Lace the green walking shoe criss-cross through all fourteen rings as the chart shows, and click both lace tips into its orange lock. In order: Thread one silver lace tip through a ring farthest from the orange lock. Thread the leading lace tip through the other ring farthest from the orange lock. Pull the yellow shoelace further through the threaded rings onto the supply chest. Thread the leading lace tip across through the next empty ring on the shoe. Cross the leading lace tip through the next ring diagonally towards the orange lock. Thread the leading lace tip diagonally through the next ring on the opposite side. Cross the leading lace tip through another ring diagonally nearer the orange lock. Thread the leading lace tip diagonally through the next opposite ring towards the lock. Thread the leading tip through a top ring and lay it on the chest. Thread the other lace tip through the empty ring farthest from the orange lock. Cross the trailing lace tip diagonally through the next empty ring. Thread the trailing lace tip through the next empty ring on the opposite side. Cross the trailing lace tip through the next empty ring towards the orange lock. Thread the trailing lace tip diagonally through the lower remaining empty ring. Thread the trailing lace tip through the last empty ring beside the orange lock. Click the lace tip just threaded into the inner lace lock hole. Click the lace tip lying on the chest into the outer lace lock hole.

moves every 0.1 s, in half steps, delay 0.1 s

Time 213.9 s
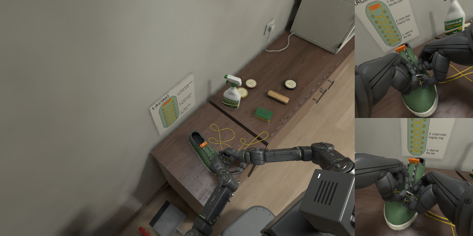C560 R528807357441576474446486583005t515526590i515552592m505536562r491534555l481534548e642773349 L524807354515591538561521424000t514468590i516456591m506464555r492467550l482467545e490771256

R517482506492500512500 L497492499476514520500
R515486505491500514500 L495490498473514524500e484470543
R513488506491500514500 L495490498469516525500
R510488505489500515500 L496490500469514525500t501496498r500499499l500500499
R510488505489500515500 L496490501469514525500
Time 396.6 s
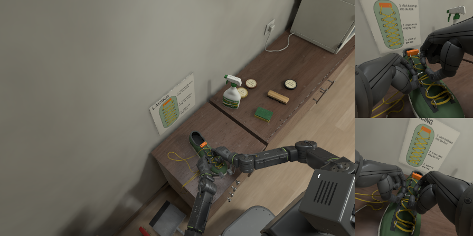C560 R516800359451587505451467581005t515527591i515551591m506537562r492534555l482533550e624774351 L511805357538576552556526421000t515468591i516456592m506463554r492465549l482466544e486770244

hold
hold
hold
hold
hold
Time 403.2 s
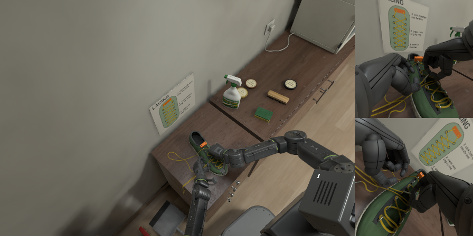C560 R515801362490598515427482566000t515532590i516544592m506537557r492534551l482534546e611764360 L507799353550562561561525425005t515473591i515448592m505463562r492466555l482467550e485769236

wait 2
R505496502 L502492499
R509492505 L502482499
R511490511 L503472501500498504500
R511488513 L503466503501498508500
R512488515 L505472507501496514500
R512488515496502501500 L506480509503494518500e506506510
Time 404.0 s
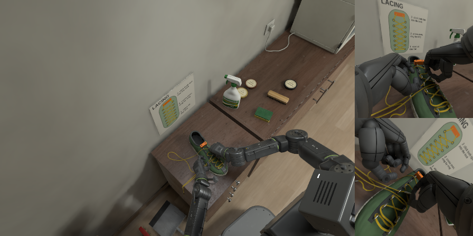C560 R517799364490598515427482566000t515532590i516544592m506537557r492534551l482534546e613763361 L507795354547563561561527425005t515473591i515448592m505463562r492466555l482467550e484768236

R513488512490506506500 L506488510502494521500e511512513
R513490510483510511500 L506490510502494523500e516514513
R512490508476514516500 L506492510502492523500e520518512
R511490506473516519500 L506492510504492522500
R513490506469518521500 L508494510504492522500
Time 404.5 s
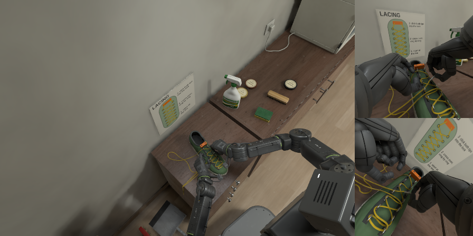C560 R519797366483598505433485573000t515532590i516544592m506537557r492534551l482534546e617763361 L507793356534568565559538429005t515473591i515448592m505463562r492466555l482467550e487771238

R512490504469518521500 L506494510502492523500
R513490506469518519500 L506494510502494521500
R513490506469518519500 L506494509503494518500
R510492505472516517500 L505494507502494516500
R510494503480512514500
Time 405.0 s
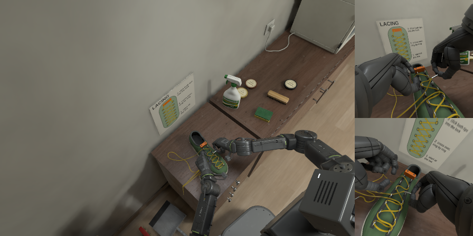C560 R521795367469594487444493583000t515532590i516543592m506537557r492534551l482534546e623765360 L508792358522571567556547432005t515473591i515448592m505463562r492466555l482467550e491774240

R506496500487508510500 L503496503501498508500
hold
L502498499501500502500
R500498500
hold
hold
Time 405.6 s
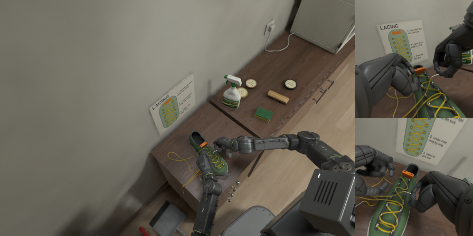C560 R521795367465592482447496585000t515532590i516543592m506537557r492534551l482534546e624766359 L508792359519571568556549433005t515473591i515448592m505463562r492466555l482467550e492775241

L517500506500502500500
L533504513501504502500
L549508522501508502500
L553512526501508502500
L543516528
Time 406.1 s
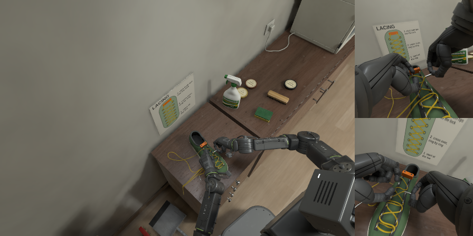C560 R521795367465592483447496585000t515532590i516543592m506537557r492534551l482534546e624766359 L514793362520571567553550431005t515473591i515448592m505463562r492466555l482467550e495777244

L529518525
L515514516
hold
hold
Lt500497500i500503500
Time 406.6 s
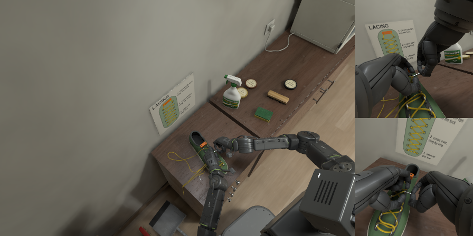C560 R521795367465592483447496585000t515532590i516543592m506537557r492534551l482534546e624766359 L518795365521571567552550431005t515473591i515448592m505463562r492466555l482467550e499779247

Lt500495500i501506500
hold
Lt500496500i501506500
Li501506499
Lt500497499
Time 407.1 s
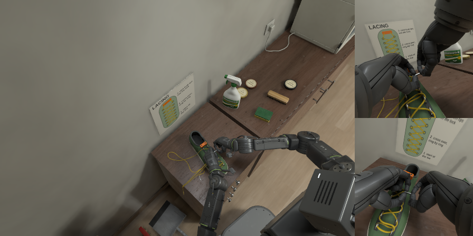C560 R521795367465592483447496585000t515532590i516543592m506537557r492534551l482534546e624766359 L518795365521571567552550431000t515468591i516455592m505463562r492466555l482467550e499779247

Lt500500499i500502499
Lt500497497i500504497m500500499r500500499l500500499
Rt500502499 Lt500496498i500505497m500500497r500500497l500500498
Rt500501500i500499500 Ll501500498
Rt500499500i500501500 Lt500497499i501504498m500500497l501500498
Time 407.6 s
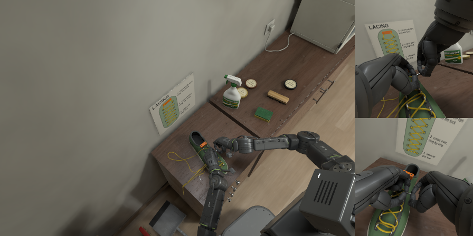C560 R521795367465592483447496585000t514532591i516543592m506537557r492534551l482534546e624766359 L518795365521571567552550431000t515468590i516456592m505463560r492466553l482467548e499779247

Ri500502500 Li501503498m500500497r500500498l501500498
Rt500498500i500503500
Rt500497500i499503500 Lr500499499l500499499
Rt500494500i499507500m500500501r500500501l500500501 Lr500499499
Rt500495500m500500502r500500502
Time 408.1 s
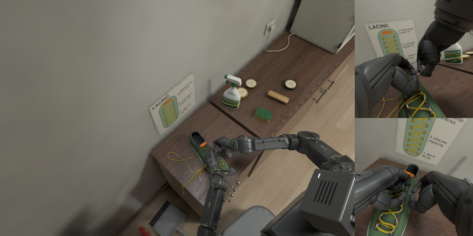C560 R521795367465592483447496585001t514528591i515547592m506537557r492534551l482534546e624766359 L518795365521571567552550431000t514468591i516456592m505463557r492466551l482466546e499779247

Rt500498500r500500503l500499502
Rt500501500m500500504r500499502l501499502
R504496499r500500502l501499502
R510490505r500500502
R519482510497498503500l500500501 L502498499498500501500
R518486512492494507500 L499498498497498503500
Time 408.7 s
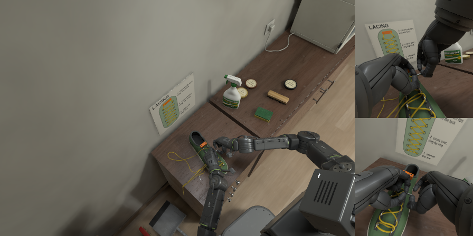C560 R522794368465592482447496585005t514527591i515552592m506537562r492534555l483532549e626765360 L518795365521571567552550431000t514468591i516456592m505463557r492466551l482466546e498779247

R511496511488490513500e530488510 L499498496494494507500
R503506507483488517500e526490507 L499498496492492512500e495496510
R498510507481488518500 L497498497490490513500
R497512508481488518500 L496498495490488513500
R496512506481488518500 L496500495490488513500
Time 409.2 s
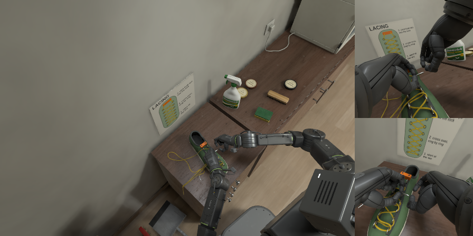C560 R523794369458586471442499581005t514527591i515552592m506537562r492534555l482533550e631763361 L517796365514575564552550431000t514468591i516456592m505463557r492466551l482466546e498779249

R496512506481488518500 L498500494490488513500
R498512505481488518500 L497498497488488513500
R498512505479488519500 L497498497488488513500
R496512506480488521500 L496498495489488515500
R496512506480490521500 L496500495489488515500
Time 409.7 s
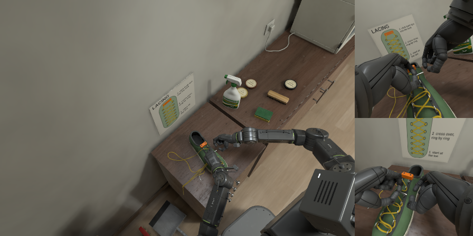C560 R522796370451575456435502576005t514527591i515552592m506537562r492534555l482533550e634762362 L515796364501581559554549431000t514468590i516456592m505463557r492466551l482466546e500779252

R496512506481490518500 L498500494490488513500
R497512503482490515500 L498500494490488513500
R498510505486492514500 L496500495490488513500
L497498497488488513500
R499502503 L497498497488488513500
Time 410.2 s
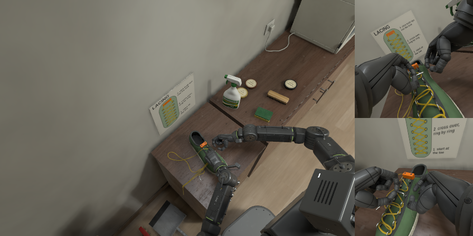C560 R521798371446564445430502571005t514527591i515552592m506537562r492534555l482533550e633761363 L514796363490584553555549432000t514468590i516456592m505463557r492466551l482466546e502780254

L496500495488488513500e505498524
L496500495489488515500
L496498495491488514500
L496500495490488513500e522508517
L496498495490488513500e529512514
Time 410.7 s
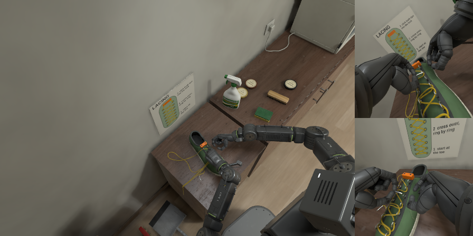C560 R520799372445562443429502571005t514527591i515552592m506537562r492534555l482533550e633761363 L513796362476586545555550433000t514468590i516456592m505463557r492466551l482466546e504780259

L496500495488488513500
L497500497489488515500e534510515
L497502497488490513500
L497512497492490512500e535512508
L499522496e533514502
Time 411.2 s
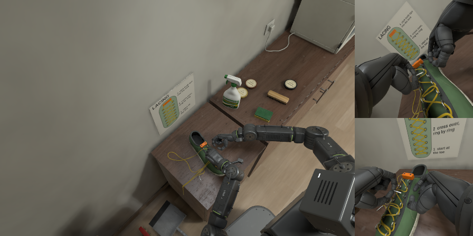C560 R520799372445562443429502571005t514527591i515552592m506537562r492534555l482533550e633761363 L512797362465587536556550434000t514468590i516456592m505463557r492466551l482466546e510782261

L499520496496496506500
L499510496499498503500
hold
hold
hold
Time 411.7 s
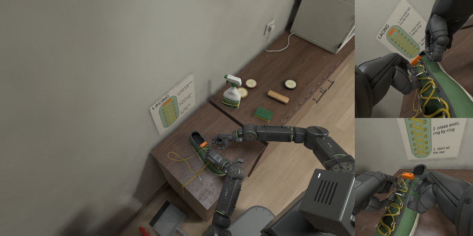C560 R520799372445562443429502571005t514527591i515552592m506537562r492534555l482533550e633761363 L511800362462586533556550434000t514468590i516456592m505463557r492466551l482466546e513784261

hold
R500498496
hold
R498498494
hold
R499498496
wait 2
R501498497501500502500 L499502498503500497500
R501500497501500504500 L499502498505500496500
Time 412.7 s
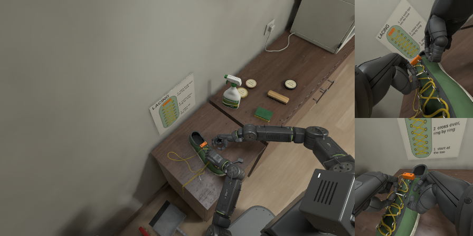C560 R520799371445562443429502571005t514527591i515552592m506537562r492534555l482533550e633761363 L511800362462586533556550434000t514468590i516456592m505463557r492466551l482466546e513784261

R500500496504500505500 L503504501507502495500
R500500496506502504500 L503504503507502497500
R500500496507502506500 L506504504508504499500
R500500494507502508500 L505504502508506499500
R500500494507502508500 L503504503509508501500
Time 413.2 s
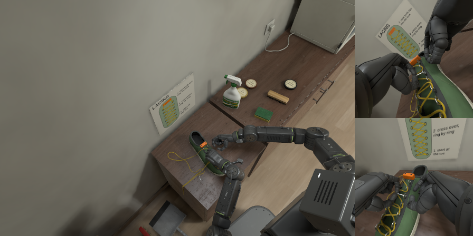C560 R520799371443562445430498571005t514527591i515552592m506537562r492534555l482533550e634762362 L512800362464586537557551436000t514468590i516456592m505463557r492466551l482466546e514784260

R500500494508502510500 L503504503511508500500
R500502494508502510500 L503502503511508500500
R500502494508502510500 L503502501511508500500
R500502494509502507500 L503502503511508500500
R500502494507502508500 L503502503509508501500
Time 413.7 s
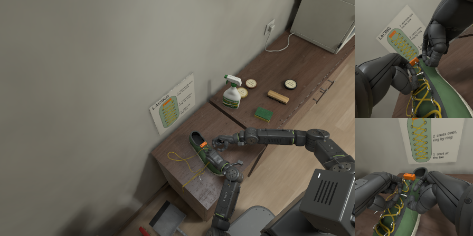C560 R520799370439561450431489572005t514527591i515552592m506537562r492534555l482533550e635764360 L513801364467583545553556436000t514468590i516456592m505463557r492466551l482466546e512784257

R500500496507502508500 L505502502510508503500
R500500496507502508500 L505502502510508503500
R500500496 L505502502511508500500
R500500496504502505500 L505502502511508500500
hold
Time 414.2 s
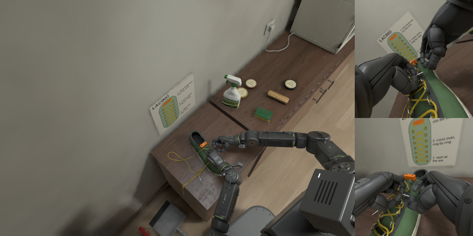C560 R520800370435560453432483572005t514527591i515552592m506537562r492534555l482533550e636766358 L513802365468580552549560437000t514468590i516456592m505463557r492466551l482466546e512784256

hold
hold
hold
R494506491
R489512487502498499500
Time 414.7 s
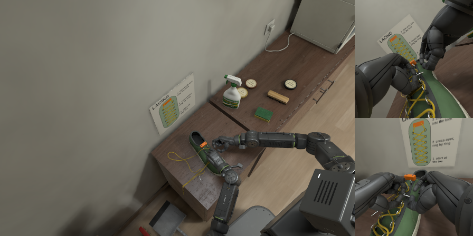C560 R520800370434560454433482572005t514527591i515552592m506537562r492534555l482533550e636767358 L514802365470578555548562438000t514468590i516456592m505463557r492466551l482466546e511784255

R483516483
R481516484
hold
hold
hold
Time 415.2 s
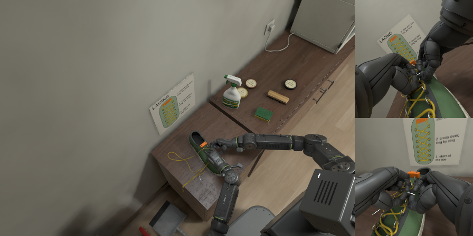C560 R517803368435561454432481571005t514527591i515552592m506537562r492534555l482533550e633769356 L514802365470578555548562438000t514468590i516456592m505463557r492466551l482466546e511784255

Rt500502500i500497500
Rt500504500i500494500
Rt500504500i501494500
Rt500504500i501494499
Rt500503500i501495499
Rt500503500
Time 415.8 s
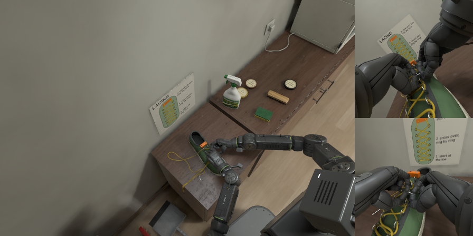C560 R516803368435561454432481571000t514531591i516545592m506537562r492534555l482533550e633769356 L514802365470578555548562438000t514468590i516456592m505463557r492466551l482466546e511784255

Rt500500499i500499499
Rt501502498i501497498m499500499r500500498l500501499
Rm500500497l500500498
Rt501504498i501496498r500500497 Lt500499499i500501499m500500501r500500501l500500501
Ri500496498m500500497l501500498 Lt500503500i499496500m500500504r500501502l500501502
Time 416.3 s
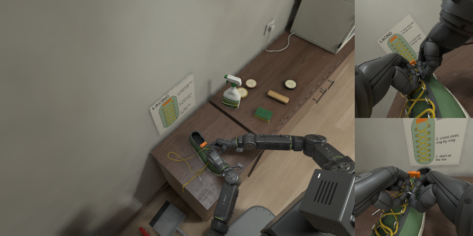C560 R517803368435561454432481571000t515532590i517544592m505537560r492534554l482533548e633769356 L514802365470578555548562438000t514468590i516456592m505463557r492466551l482466546e511784255

Rm500500497r500500498l501501498 Lt500505500i499492500m500500505r500502503l500501503
Rr500500498 Lr500501503
Rt500502499i500497499m500500497r500500498l500500498 Li499495500
Rm500500499r500501498l500500499 Lt500502500l500500501
Lr500499501
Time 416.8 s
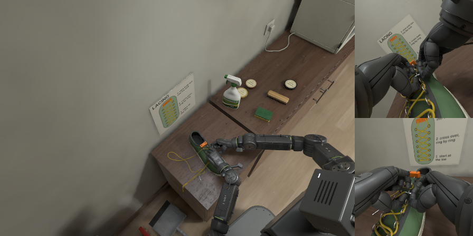C560 R517803368435561454432481571000t515532590i516544592m506537556r492534551l482533546e633769356 L514802365470578555548562438004t514472590i515448592m505463562r492467554l482467549e511784255

Rm500500501r500501500 L501496497
R501498497503498497500 L503488490503500501500
R502496499508498493500 L505480485503500503500
R503496501516496485500 L505476481509500505500
R503494501522494480500 L503480481512500508500
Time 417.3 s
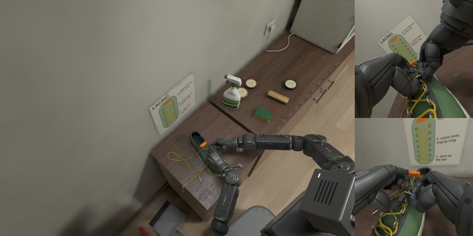C560 R517803368437563455431481570000t515532590i516544592m506537557r492535550l482534545e633769356 L514800364469577556547563439005t514473590i515448592m505463562r492466555l482467550e511785254

R501494504525494477500 L500482485515500511500
R501492504527494475500 L499486487516500513500
R502492506526494473500 L497486488515500511500
R501492504525496471500 L499488487514500509500
R501490504523496472500
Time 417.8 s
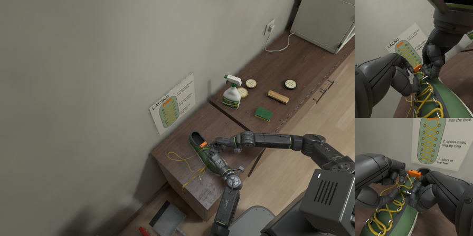C560 R518803369451579464425482564000t515532590i516544592m506537557r492535550l482534545e630768357 L514797362464569563543572445005t514473590i515448592m505463562r492466555l482467550e511785250

R501490504521496472500e476480520 L500494494506500504500
R505492507518496476500
R504492511514496482500
R506494509
R504496505504498494500
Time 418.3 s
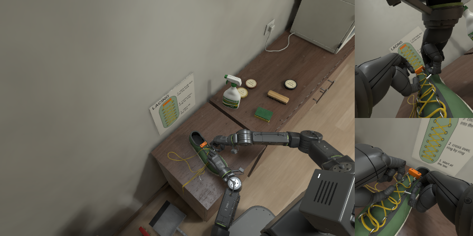C560 R518802371466590474421487560000t515532590i516544592m506537557r492535550l482534545e627764361 L514796361462566565541575448005t514473590i515448592m505463562r492466555l482467550e511785250

hold
hold
hold
R499498503 L500484500
R500498504501500502500 L500470500501502497500e488494507
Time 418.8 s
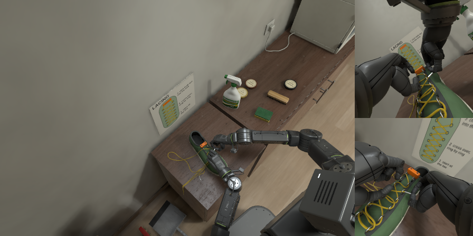C560 R519801372468591475421488560000t515532590i516544592m506537557r492535550l482534545e627764361 L514796361462566565541575448005t514473590i515448592m505463562r492466555l482467550e511785250

R502498510 L497468503503506490500
R505496513 L496478506504512483500
R506494515 L493490509506518476500
R508492514503502501500t500501500i501497498l500500501 L491498510507520474500
R511490511503510501500 L492504512508520471500
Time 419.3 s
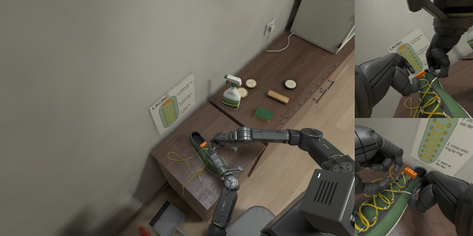C560 R520801375467591476421487560000t515532590i516544592m506537557r492535550l482534546e627763362 L513792363476568569545571446005t514473590i515448592m505463562r492466555l482467550e507783249

R511488506503518501500 L492504512508520471500
R513486501504528500500t500502499 L492506512509522473500
R514484499504532500500 L492506512509522473500
R516484498507536502500 L489506511509522473500
R515484500507536502500 L489504511509520473500
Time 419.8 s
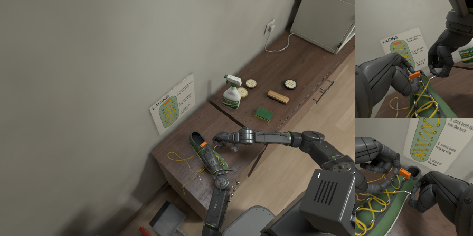C560 R522799376463591483431485570000t515531591i516543592m506537557r492535551l482534546e629766360 L512793366497567574550566443005t514473590i515448592m505463562r492466555l482467550e503782248

R514488499505532502500 L491504510506518476500
R511490500504526500500t500503499i501496497 L494504507505514481500e482488503
R507492497503516501500t500504499l500500499 L497502503
R504494499m500500499r499500499
Rt500503499i499497498 L500498500
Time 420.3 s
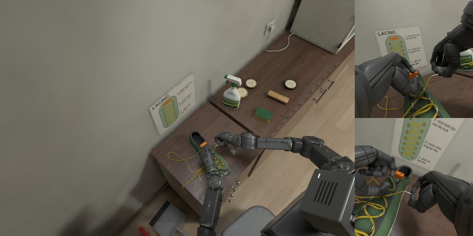C560 R524796376460591493445482582000t514532591i518543591m506537557r492535550l482534546e630770355 L511794368514563576553561440005t514473590i515448592m505463562r492466555l482467550e499779247

Rm499500500
Rm500500501r500500501
Rl500500501
hold
hold
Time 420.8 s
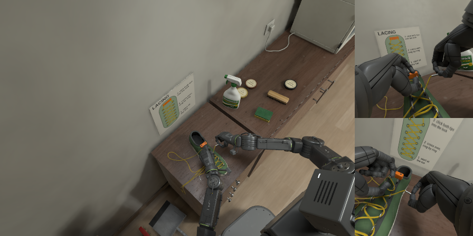C560 R524796376460591493445482582000t514531591i516543591m506537557r491535551l482533546e630770355 L511794368514563576552561440005t514473590i515448592m505463562r492466555l482467550e499779248

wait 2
L504500499
L517500504500504500500
L533500513499506503500
L545504521500510504500
L550508528500510504500
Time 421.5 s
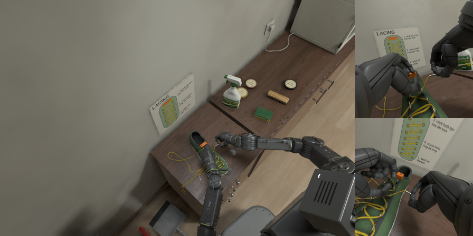C560 R524796376460591493445482582000t514531591i516543591m506537557r491535551l482534546e630770355 L514794369515563576551561439005t514473590i515448592m505463562r492466555l482467550e500780250

L539514528499508503500
Rt501504498i500498499l501500500 L527516526
L513512516
hold
L503500501
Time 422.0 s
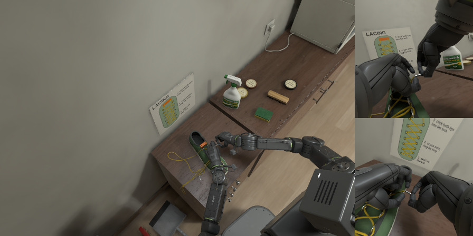C560 R524796376460591493445482582000t514531591i516543592m506537557r491535551l482534546e630770355 L521797374517564575547561437005t514473590i515448592m505463562r492466555l482467550e504781254

Lt500497500i500503500
Lt500495500i501505500
Li501505500
Lt500496500i501505500
Li500505499
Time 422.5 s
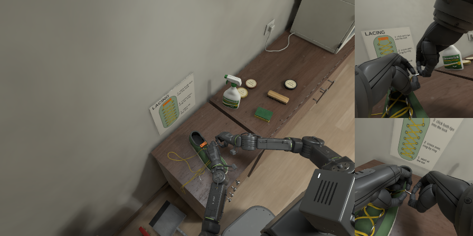C560 R524796376460591493445482582000t514531591i516543592m506537557r491535551l482534546e630770355 L521797375518564575547561437000t514469590i516453592m505463562r492466555l482467550e504781254

Lt500498500i500505499
Rt500503498i500498499 Lt500497500
Rt500501500i500499500 Lt500500499i500501499
Rt500499500i500501500 Lt501497498i501503498m500500499r500500499l500500499
Rt500498500 Lt501497497i501504497m500500497r500500497l501500498
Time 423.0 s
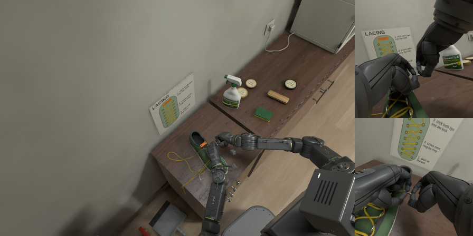C560 R524796376460591493445482582000t514531591i516543592m506537557r491535551l482534546e630770355 L521797375517564575547561437000t514468590i516456592m505463562r492466555l482467550e504781254

Rt500497500i500502500 Lt501496498i501505498
Rt500497500i500503500 Lm500500497l501500498
Rt500495500i499507500m500500501r500500501l500500501 Lm500500497r499500498l500500498
Rt500497500m500500503r500499502 Lr499500498l500500498
Rt500499499i499505500m500499504r500499503l500499502 Lm500500497r500500498l500500498
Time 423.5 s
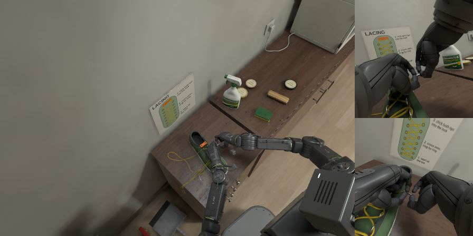C560 R524796376460591493445482582003t514527591i516548592m506537558r491535551l482533547e630770355 L521797375518564575547561437000t515468591i516456592m506463558r492466552l483467547e504781254

Rr500499503l500499502
Rm500500502 Lm500500498r500499498l500499498
Rm500500502r500500502l500500501
Rl501500501
hold
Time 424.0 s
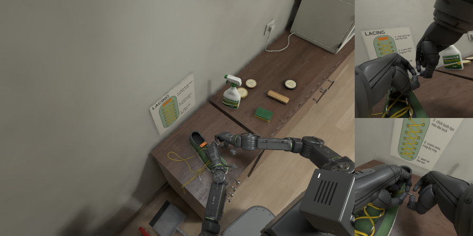C560 R524796376460591493445482582005t514527590i515552592m506536562r492534555l482533549e630770355 L521797375517564575547561437000t515468591i516457592m506463555r492465549l482466544e504781254

Lr500499499l500499500
hold
hold
R510490503
R519480503501500502500 L499496498501500502500
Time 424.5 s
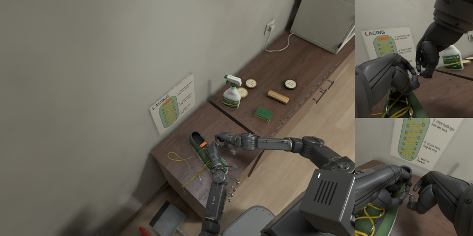C560 R524796377460591493445482582005t514527590i515552592m506536563r492534556l482532550e630770355 L521797375518564575547561437000t515468591i516456592m506463555r492465548l482465544e504781254

R529466497505504507500 L497480497504500505500
R533458485509508512500 L494458496507500508500
R534454476512510515500 L491432495513500510500e474486499
R531454471513510516500 L491410495515500511500
R526462473512510515500e528508485 L495392498516502513500
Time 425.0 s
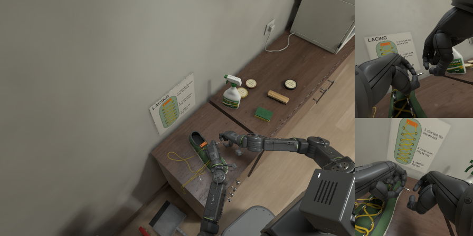C560 R530788374454589500451474583005t514527590i515552592m506536563r492534556l482532550e637771353 L519788374514561578544567440000t515468591i516456592m506463555r492465548l482465544e501779254

R521468477510508513500 L501378504517504511500
R513480484 L506366510516506509500
L510360515518508508500e458456540
L513356516517508506500e456450547
L515356516517508506500
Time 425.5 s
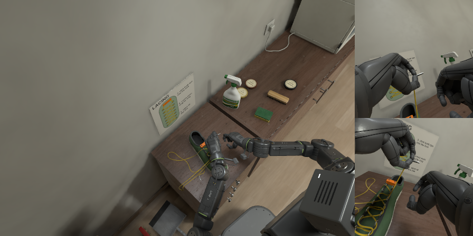C560 R532784372449586506455468583005t514527590i515552592m506536563r492534556l482532550e640772351 L520761377514552584537576447000t515468591i516456592m506463555r492465548l482465544e492772260

R501498497 L515356516516508507500
L517356515516510507500
L517356515516510507500e466434556
L515356516517510504500e469428557
L514354514515508505500
